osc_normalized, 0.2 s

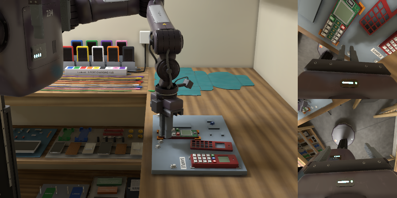R 230 -105 401, 0 0 -100, 0 -100 0, 110. L 437 161 54, 0 0 -100, 75 -66 0, 14. Base. Camera 697 -893 530, -27 91 -32, 96 29 0

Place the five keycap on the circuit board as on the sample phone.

[0.000, -0.004, 0.000, 0.000, 0.000, 0.000, -1.00, -0.072, -0.141, -0.004, 0.004, 0.001, 0.348, 0.74, 0.000, 0.000, 0.000]
